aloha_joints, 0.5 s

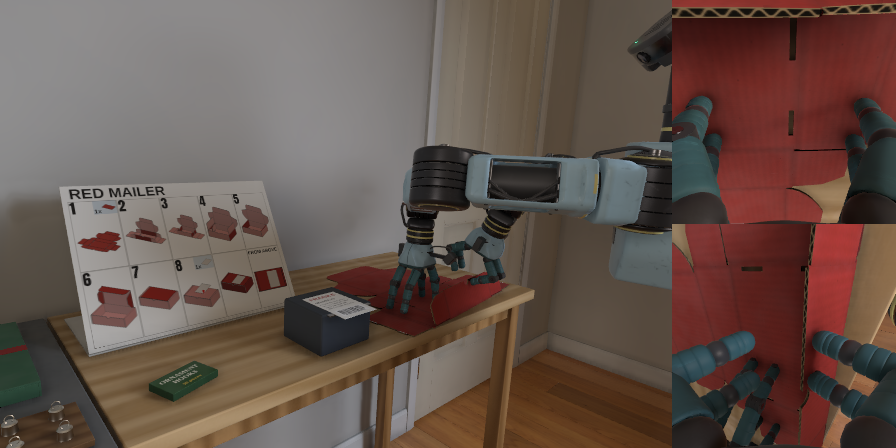R joints 89 24 -100 120 60 -86 -78, 421 -26 53, 42 -2 -91, -91 5 -42, 40, tips 19 -28 113, 19 28 112, -19 27 111, -19 -28 112. L joints 93 29 -106 93 90 -77 -30, 484 106 16, 1 4 -100, 6 100 4, 112, tips 18 65 131, 19 -67 131, -19 -66 131, -19 66 131. Torso joints 579. Base. Camera 11 989 361, 62 -77 -18, -78 -63 4
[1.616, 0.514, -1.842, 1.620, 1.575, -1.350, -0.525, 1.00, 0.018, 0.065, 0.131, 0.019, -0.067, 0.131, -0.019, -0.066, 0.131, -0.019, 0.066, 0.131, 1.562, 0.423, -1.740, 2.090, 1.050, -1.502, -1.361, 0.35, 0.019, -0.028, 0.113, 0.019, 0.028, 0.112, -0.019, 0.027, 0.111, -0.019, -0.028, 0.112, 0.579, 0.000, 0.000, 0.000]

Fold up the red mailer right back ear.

[1.609, 0.475, -1.867, 1.597, 1.553, -1.367, -0.507, 0.91, 0.018, 0.066, 0.131, 0.019, -0.059, 0.134, -0.019, -0.062, 0.133, -0.019, 0.066, 0.131, 1.597, 0.490, -1.504, 2.280, 1.370, -1.697, -0.979, 0.35, 0.019, -0.029, 0.113, 0.019, 0.028, 0.112, -0.019, 0.027, 0.111, -0.019, -0.027, 0.112, 0.580, 0.000, 0.000, 0.000]
